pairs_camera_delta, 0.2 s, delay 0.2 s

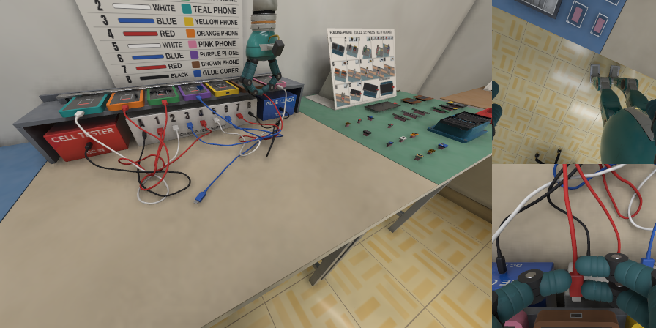R 45 -208 489, 3 77 63, -89 31 -34, 5, tips 0 -11 129, 12 10 130, -12 13 131. L -401 -81 -269, 0 78 63, 70 -45 56, 126, tips 0 75 145, 12 -74 147, -12 -74 147. Base. Head -46 39. Camera 258, 0 -78 -63

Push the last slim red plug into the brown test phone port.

R: position x=-5 y=-8 z=+7 rotation rx=+0.0 ry=+0.0 rz=+0.9 grip=-5 thumb thumb_x=+0 thumb_y=+15 thumb_z=-10 index index_x=+0 index_y=-12 index_z=-8 middle middle_x=+0 middle_y=-15 middle_z=-8 | L: position x=+0 y=+0 z=+0 | base forward=+0 left=+0 turn_left=+0.0 | head pan=+0.1 tilt=+0.0
